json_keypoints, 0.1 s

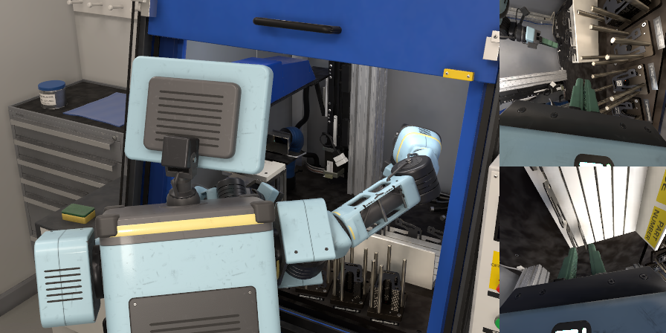R 520 -598 145, 19 22 -96, -71 71 2, 22. L 345 -268 213, 44 -71 -55, -17 53 -83, 2. Base. Camera -1259 38 1083, 91 -12 -41, -14 -99 -2
{"right": {"points": [496.8, -624.7, 259.9, 534.7, -612.9, 144.7, 504.8, -583.2, 145.7]}, "left": {"points": [292.8, -183.1, 279.5, 343.3, -262.4, 204.1, 347.1, -274.3, 222.5]}, "base": [0.0, 0.0, 0.000]}

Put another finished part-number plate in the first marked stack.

{"right": {"points": [494.3, -629.7, 247.7, 529.9, -620.2, 131.5, 501.3, -589.1, 133.0]}, "left": {"points": [292.9, -183.4, 278.5, 343.5, -263.2, 203.8, 347.0, -273.9, 220.3]}, "base": [0.1, 0.0, 0.000]}
